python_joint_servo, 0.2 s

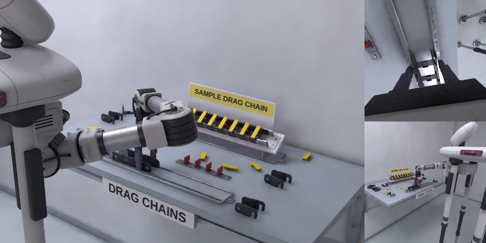R joints 50 105 -91 121 -78 82 148, 647 79 884, 1 -1 -100, -98 -21 0, 64. Torso joints 580. Base. Camera -379 -1183 1674, 64 68 -37, 74 -67 4
arm.servo_j([0.871, 1.832, -1.590, 2.111, -1.361, 1.425, 2.586])
arm.gripper.move(0.064)
torso.move(0.580)
base.move(0.000, 0.000, 0.000)

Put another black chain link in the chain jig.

arm.servo_j([0.871, 1.832, -1.590, 2.112, -1.362, 1.424, 2.587])
arm.gripper.move(0.067)
